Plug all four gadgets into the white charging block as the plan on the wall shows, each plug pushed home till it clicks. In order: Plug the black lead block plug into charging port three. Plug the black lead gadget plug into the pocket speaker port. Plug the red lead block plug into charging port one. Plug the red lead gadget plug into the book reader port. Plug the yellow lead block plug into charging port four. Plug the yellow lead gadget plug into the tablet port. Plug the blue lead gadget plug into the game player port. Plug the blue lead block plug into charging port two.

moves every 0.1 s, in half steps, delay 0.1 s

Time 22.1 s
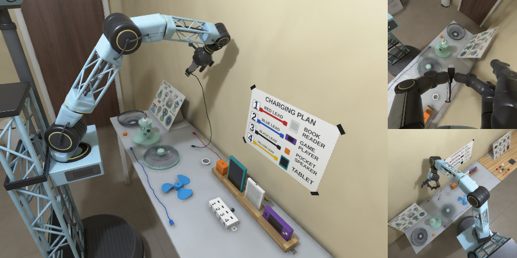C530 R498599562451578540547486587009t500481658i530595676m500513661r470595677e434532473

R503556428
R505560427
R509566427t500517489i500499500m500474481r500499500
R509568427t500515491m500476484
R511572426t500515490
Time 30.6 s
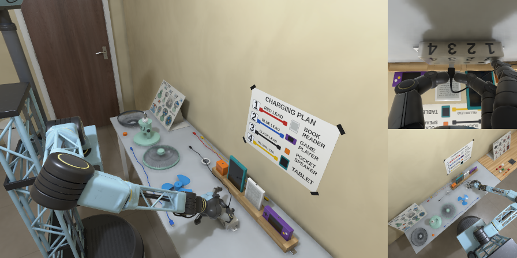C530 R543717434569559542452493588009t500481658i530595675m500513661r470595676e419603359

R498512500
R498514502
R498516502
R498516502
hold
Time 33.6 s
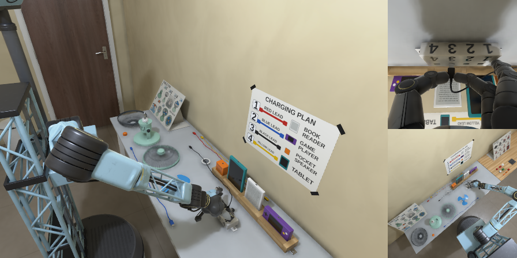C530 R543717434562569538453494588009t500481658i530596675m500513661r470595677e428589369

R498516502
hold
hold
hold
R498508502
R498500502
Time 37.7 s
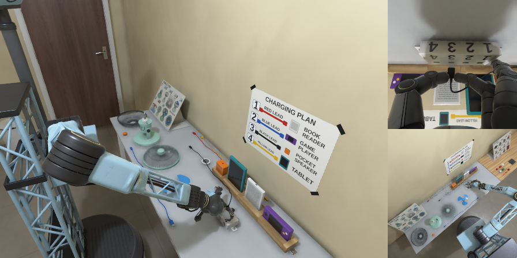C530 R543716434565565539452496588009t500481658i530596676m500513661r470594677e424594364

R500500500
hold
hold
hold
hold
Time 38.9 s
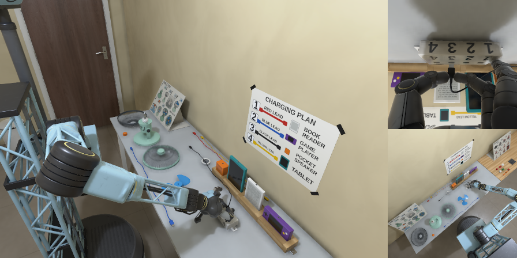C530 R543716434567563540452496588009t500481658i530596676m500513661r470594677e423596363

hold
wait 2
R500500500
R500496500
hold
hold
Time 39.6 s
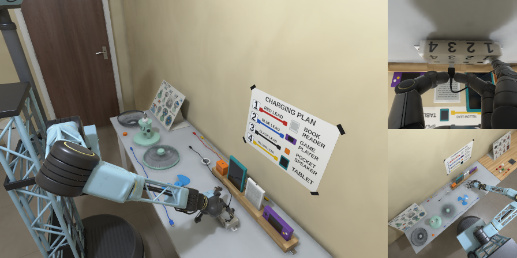C530 R543716434567563539452496588009t500481658i530596676m500513661r470594677e423595363

hold
Ri500508496r500501499
Ri500516491
Ri500516491
Ri500516490
Ri500507495
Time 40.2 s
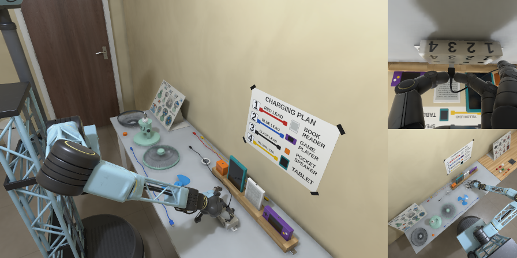C530 R543716434567563539452497588009t500481658i530611667m500513661r470595676e423595363

Ri500501499
hold
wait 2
R500502502
R500504502
R500504500
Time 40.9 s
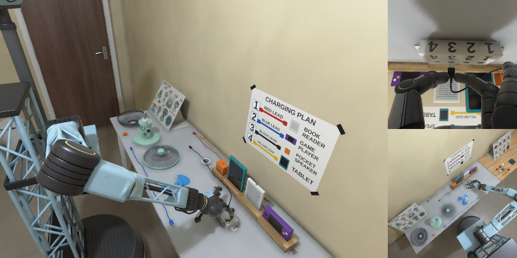C530 R543717434567563539452497588009t500481658i530615665m500513661r470595676e423595363

R498504500
R498506500
R500506500
R500504500
R500506500
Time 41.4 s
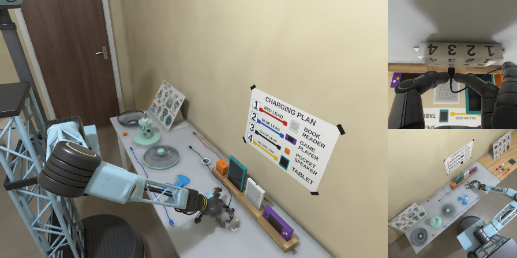C530 R543718434567563539452497588009t500481658i530615665m500513661r470595676e424596363

R500508500
hold
R500510500
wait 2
R500506500
R500504500
R500502500
R500500502
R502500502
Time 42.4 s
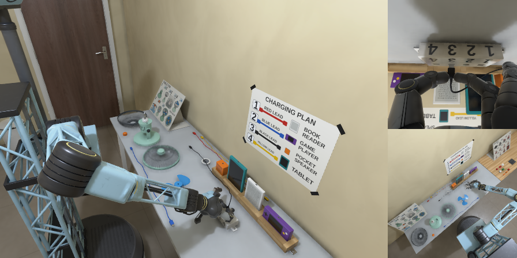C530 R543718434567563539452497588009t500481658i530615665m500513661r470595676e424596363

R502500502
R502502502
R500504502
R500506502
R500506500
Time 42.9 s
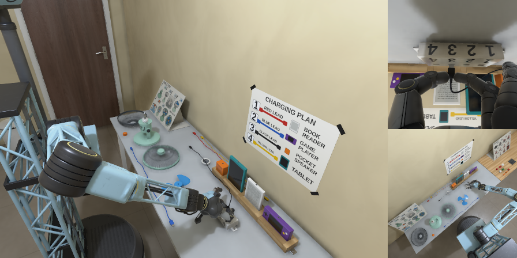C530 R543718435567563539452497588009t500481658i530615665m500513661r470595676e424596363

R500508500
hold
R500508502
hold
hold
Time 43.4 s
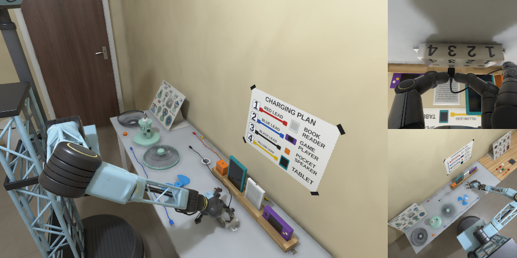C530 R543718435567563539452497588009t500481658i530615665m500513661r470595676e424597363

hold
R500510502
hold
R500512502
hold
R500512502
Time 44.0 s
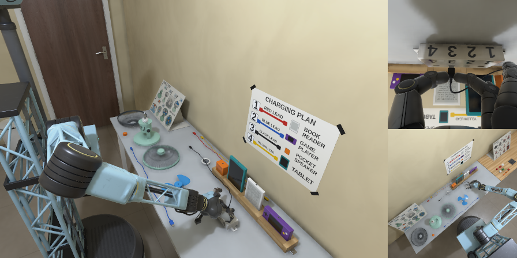C530 R544719435567563539452497588009t500481658i530615665m500513661r470595676e424597363

R500512500
hold
R500512500
R500512500
R498512500
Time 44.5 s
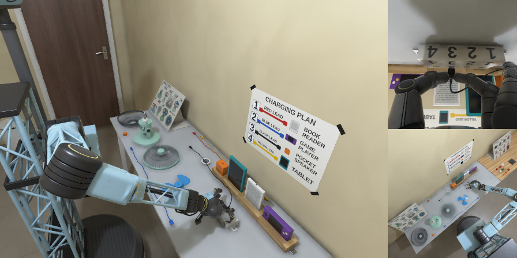C530 R544719435567563539452497588009t500481658i530615665m500513661r470595676e425598363

R498514500
hold
R500514502
hold
R500510502
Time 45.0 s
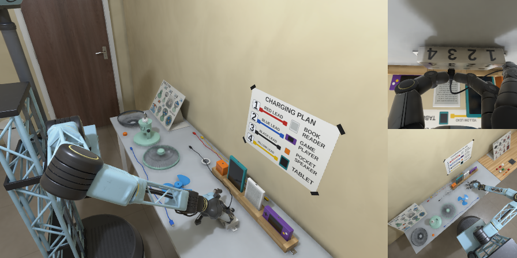C530 R544720435567563539452497588009t500481658i530615665m500513661r470595676e425599363

hold
hold
R500508500
hold
hold
hold
R500510502
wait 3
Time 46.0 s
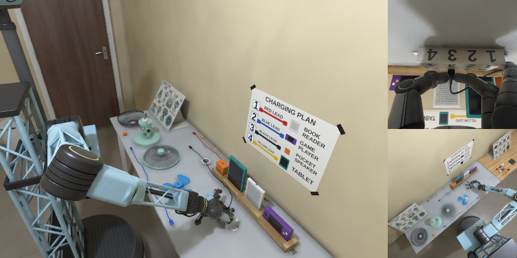C530 R544721435567563539452497588009t500481658i530615665m500513661r470595676e425599363

R500512500
hold
hold
R500512502
R500514502
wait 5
R500508502
R500504502
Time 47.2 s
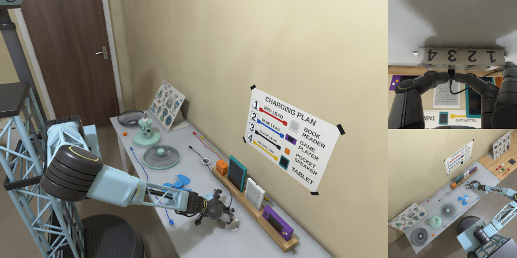C530 R543721435568563539452497588009t500481658i530615665m500513661r470595676e425599363

R500502502
R500500502
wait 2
Rt500484504m500510502
Rt500474509m500513506
Rt500472510
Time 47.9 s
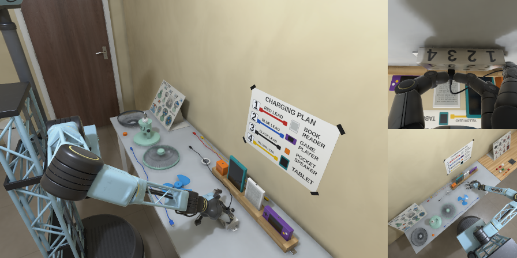C530 R543721435567563539452497588014t500476660i530615665m500514661r470595676e425599363

Rt500479507m500514505
Rt500495504m500507504
Rt500505501
Rt500513497m500502503
Rt500512497m500502503
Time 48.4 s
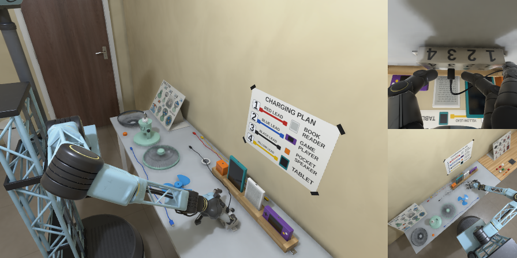C530 R543720435567563539452497588050t500457669i530615665m500530670r470595676e425598363

Rt500510497m500503503
R500500500m500503503
Rt500503499m500504503
Rm500503503
Ri500501500m500502503
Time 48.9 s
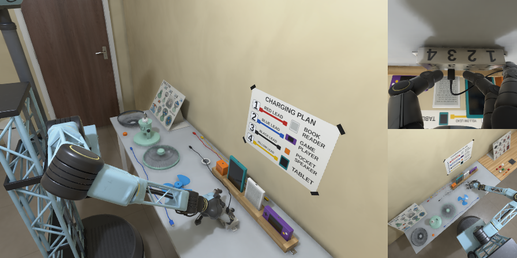C530 R544721435567563539452497588045t500468666i530615665m500536675r470595676e425599363

R493496497m500502503
R486492493m500501503
R479486488i500501499m500502503
R475484487i500503498m500501501
R482490492i500502498m500500499
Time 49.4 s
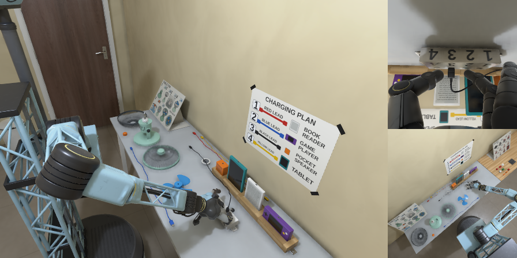C530 R540718433567563539452497588047t500469666i530616664m500539679r470595676e420596361

hold
Ri500504497
Ri500506495
hold
hold
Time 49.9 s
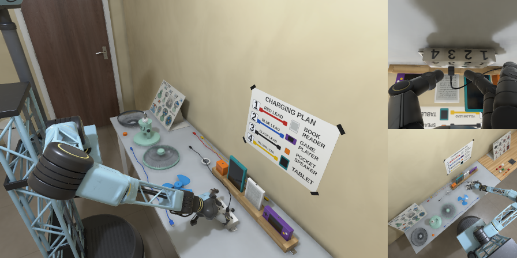C530 R539718432567563539452497588046t500469666i530617663m500538678r470595676e419596361

R479484488t500490499i500507494m500505495r500530481
R455468481t500494494m500501490
R434452489494494501500t500499492m500497486
R432448515487486505500t500504493m500493487
R449456550479478507500i500501499m500492492
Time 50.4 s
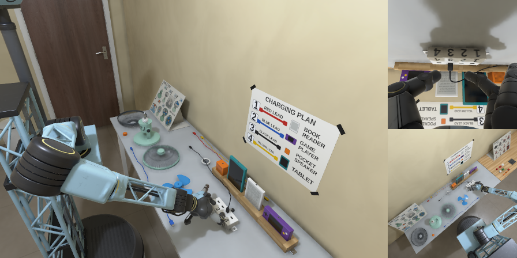C530 R528710430566565539450499586048t500465660i530624658m500536665r470623658e410583362

R472470578475474509500t500502499m500491497
R487482591476472511500t500502500m500494499
R491484592476472511500t500503502m500495500
R491488592477470509500t500505502m500496500
R492490596478468511500t500505500i500501499m500496498r500499501
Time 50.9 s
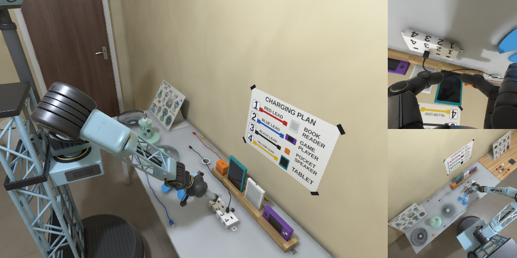C530 R521703450551577538430512570033t500470657i530623659m500526660r470624657e426559388

R491492594478468511500t500500501i500502498m500499500r500500499
R492490596480468510500t500502500i500502498
R489494594482468512500t500503498i500501499m500494498r500498501
R491494592482468512500t500501500i500502498m500500501r500501499e541478589
R491496594484466512500t500501500m500498500r500501500e542486581
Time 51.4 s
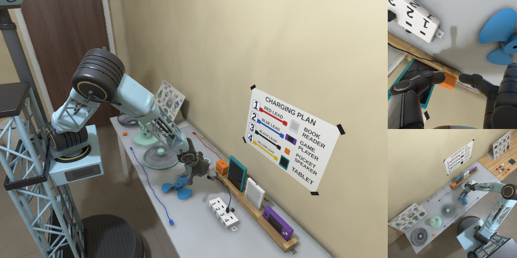C530 R518702476532588535411515543024t500474657i530622660m500521659r470623658e438549414

R492496596486464511500i500504496m500502501r500501500e539496569
R491498592488466511500
R491500594490466512500
R491500594490464512500
R493502593492464512500
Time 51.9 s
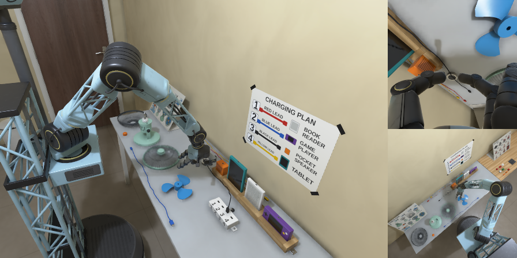C530 R515701501512594532401509510025t500474658i530622660m500523660r470624657e449551430

R491506594494464511500m500501500r500500499
R491506594496464511500
R493510593497464513500r500501499
R491512594499464513500
R491516594501464512500
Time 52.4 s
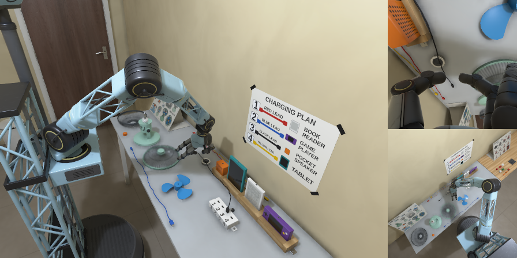C530 R512703527490596527403497475026t500474658i530622660m500524660r470625656e464565441

R491518594503464514500
R491522594503464514500
R491526594505466513500
R491528592507466513500
R492530590509468512500
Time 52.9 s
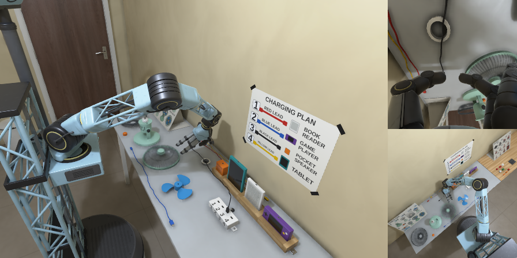C530 R509709552470593523418487444026t500474658i530622660m500524660r470625657e478586456

R494528577508472510500e537590549
R493524563506478509500e532598528
R495520546506484507500e525590511
R497516533505490505500e519578502
R498508519503494503500e511548502
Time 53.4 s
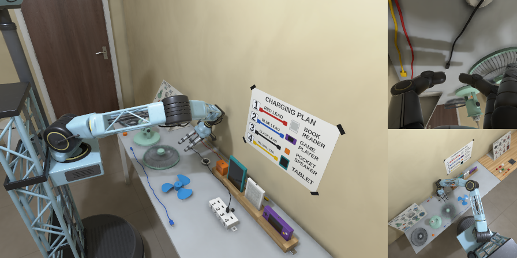C530 R507715569456588519434483427026t500474658i530622660m500524660r470625657e486610464

R499502506e504520501
Re500500498
hold
R500500500
hold
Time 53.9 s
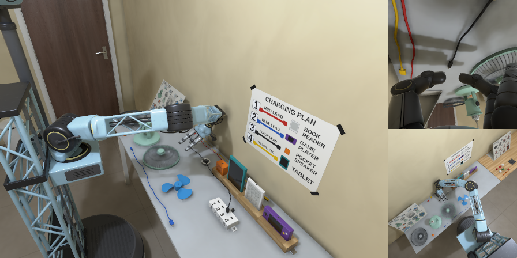C530 R507716571455587519435483425026t500474658i530622660m500524660r470625657e486612464

hold
R488522509500498500500e505534495
R475544518500496500500e508554498
R470556521500496500500
R471552518500496500500
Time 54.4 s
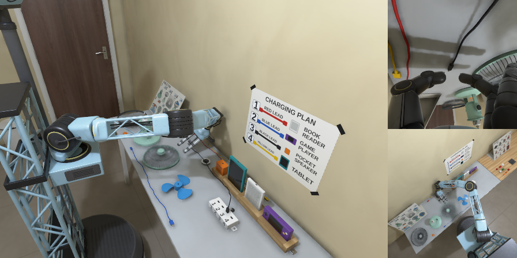C530 R503724574454587518437483424026t500474658i530622660m500524660r470625657e488620465

R480544512
R493534506
R498516500
hold
R500504498500500500500
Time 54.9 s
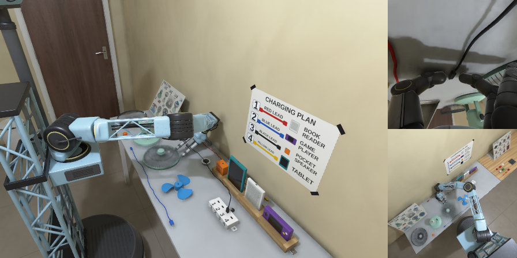C530 R500730576455587518438484423025t500475657i530622660m500524660r470625657e488624467

Rt500499502
hold
Rt500498502
Rt500500502i500503497m500499500
Rt500504501m500495500
R498506498
Rm500495500
Rt500502501m500495500
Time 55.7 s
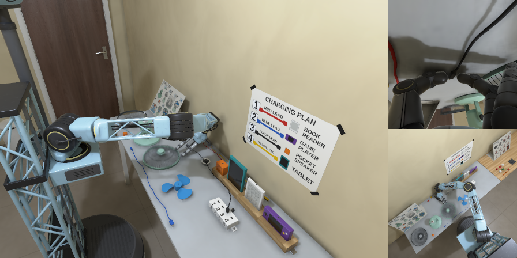C530 R500730576455587518438484423017t500479657i530621660m500519660r470625657e488624467

Rt500502501m500495500
Rt500502501m500495500
Rt500503501m500495500
Rt500503501m500495500
Rt500499500i500503497m500499499r500499501
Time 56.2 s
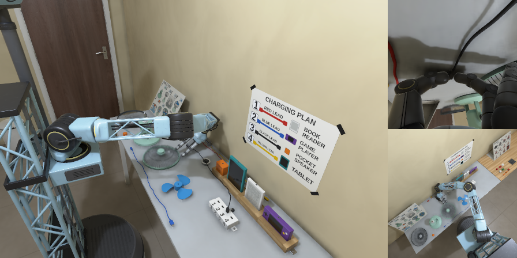C530 R500730576455587518438484423008t500481657i530621660m500513660r470625657e488624467

Rt500501499i500501499m500496497r500495504
Rt500502498i500497503m500494496r500493506
Ri500494505r500492506
Rt500504500i500493506m500494498r500492506
Ri500493505r500492506
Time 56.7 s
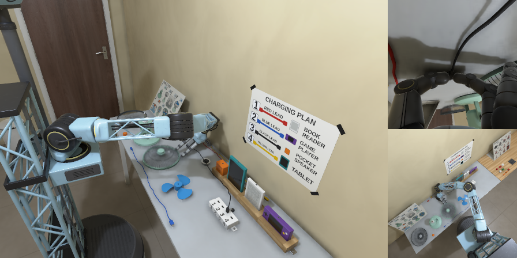C530 R500731576455587518438484423007t500481656i530615666m500511659r470616664e488624467

R498504500t500504499i500494504r500492505
R498504500t500504499i500494504r500492505
Ri500494504m500493497r500492505
Rr500492505
Rr500492504
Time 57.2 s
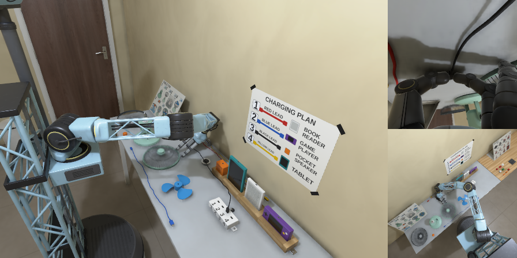C530 R500731576455587518438483423006t500482657i530608670m500511659r470603672e488624467

Rm500494497r500492504
Rt500506498i500498501m500491496r500496502
R498500500t500511494i500500499m500483490r500502499
R498494500t500516491i500499501m500476484r500502499
R500488500i500495503m500476484r500499500
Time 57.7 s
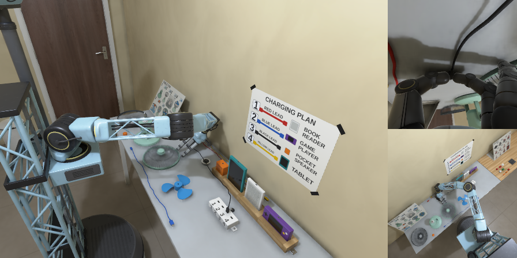C530 R500730576454587518438483423005t500482657i530608670m500510659r470599674e488623467

R500482500t500515492i500493504m500479488r500496502
R500476498t500511494i500496502m500484492r500493503
R500472500t500509495i500496502m500488494
R500470500i500496502r500498501
R500472500
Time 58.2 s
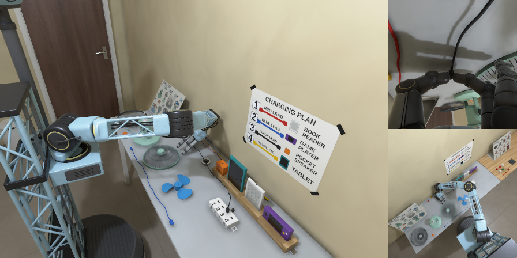C530 R500724576455587518438484423004t500483658i530600674m500511660r470592677e487619466

R500476498
R500482500t500508495i500498500r500501499
hold
R500498500i500498501
hold
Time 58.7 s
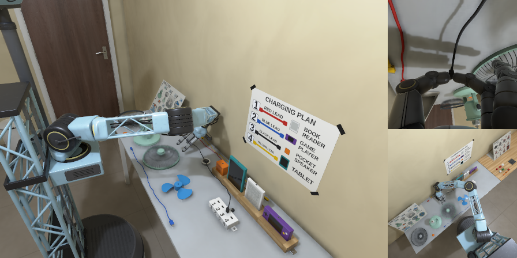C530 R500720576454587518438483423004t500483658i530597675m500511660r470593676e487617466

hold
R503480487500498490500
R509458474500494480500e489444470
R512440461498492472500t500509495i500499500m500487492r500501500
R515440456497490468500t500508495m500488493
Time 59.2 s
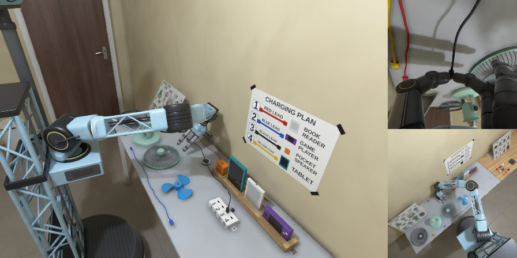C530 R502713570465592516439491421004t500483658i530595676m500511660r470594676e485606460

R515442456496488464500
R515448456496488462500
R515458456494488464500
R513464456494488464500
R514470458493488465500
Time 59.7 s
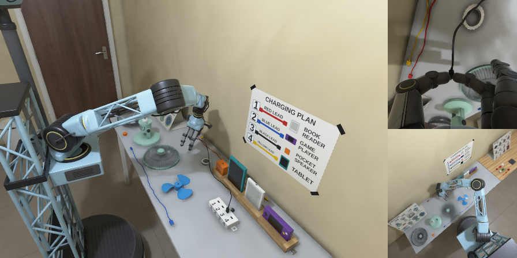C530 R507700558497599511448508415004t500483658i530595676m500511660r470595676e475580453

R512474461493490465500t500509494m500487492e457422499
R512480461491490465500t500511493m500484490e458428503
R514482458490488463500t500512492m500482488
R512486461490488463500t500514491m500479486
R511490463488490464500t500516490m500477484
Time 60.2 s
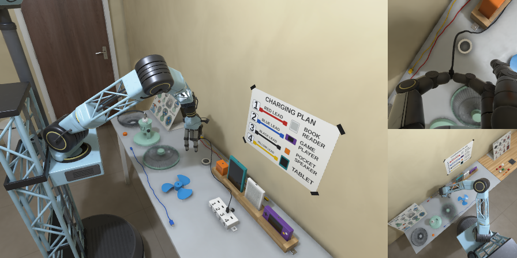C530 R511695547529595505462516409004t500483658i530595676m500511660r470595676e463560455

R512494463486490464500t500517489m500474482e467456529
R513496463486490464500e477470525
R512500461487490466500e487480523
R512502461486492464500e494490522
R512502463486492464500e503502522
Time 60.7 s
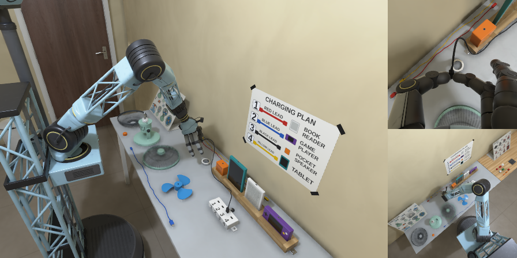C530 R515694536558581499477515404004t500483658i530595676m500511661r470595676e457553461

R514502462484492464500e510512520
R514502462484494464500e519520521
R516504462484494464500e523528522
R520504459482494465500e527534523
R525506456482496465500e532542524
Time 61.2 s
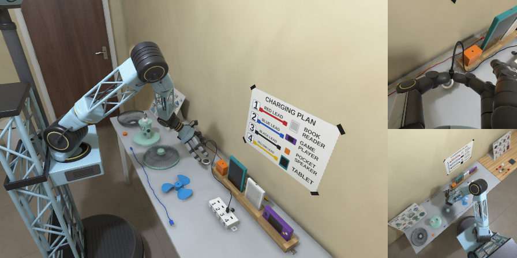C530 R520693526581558494488507401004t500483658i530595676m500511661r470595676e461557465

R535508452482496465500e535548521
R548508447483498467500e535552513
R566510447489500476500e529542494
R579514450496500489500e519530475
R574514456e510518471
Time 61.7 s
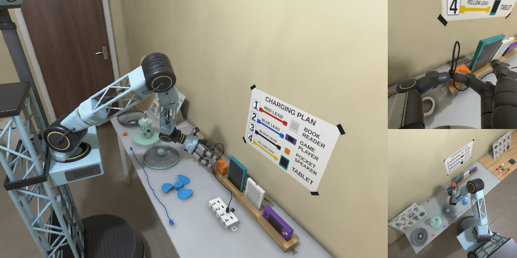C530 R536695513592538491491498400004t500483658i530595676m500511661r470595676e468567465

R562514462e509518474
R545512472e508516478
R532508479e505512485
R518504488t500516489i500499500m500476483
Rt500513492i500497501m500481488r500497502
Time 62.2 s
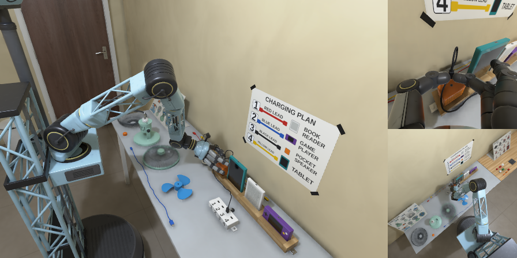C530 R547698506592538491491498400004t500483658i530594676m500511661r470595676e470570460

Rt500509494i500495502m500486491r500495502
Rt500508495i500498501m500488493r500497501
Ri500501500r500500499
Rr500503499
hold
hold
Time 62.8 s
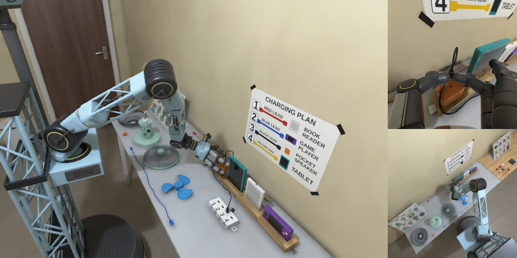C530 R547698506592538491491498400004t500483658i530593677m500511661r470593677e470570460

R494508499i500501499r500501500
R490514500
R488518501
R490516500
R496512499
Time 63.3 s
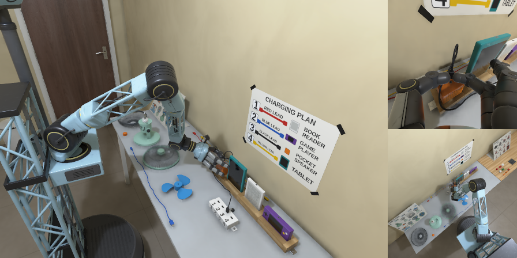C530 R545701506592538491491498400004t500483658i530594676m500511661r470595677e471572461

R500506500
R502504500
R502504500
R502506500
R502506500
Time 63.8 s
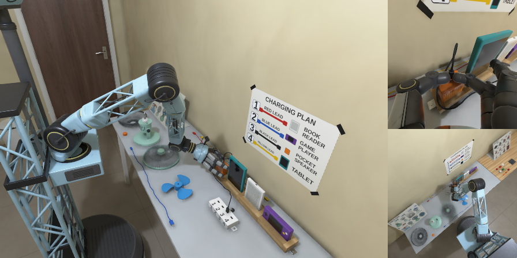C530 R545703506592538491491498400004t500483658i530594676m500511661r470595677e472574461

R502504500e503506493
R500506500t500509494m500486491
R500506500t500511494i500501500m500481488
R500506500t500513493m500479486
R500506500t500515492m500476484
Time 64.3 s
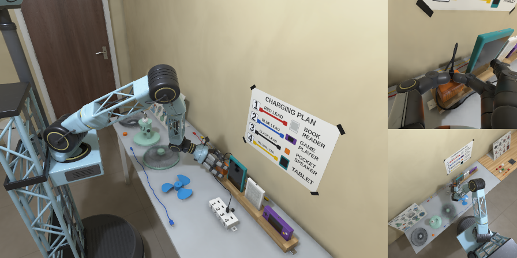C530 R545704506592537491491498400004t500483658i530595676m500511661r470595677e473575461

Rt500517490m500474482
Rt500518489m500472479
hold
Rm500471479
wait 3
R502506500
R502508500
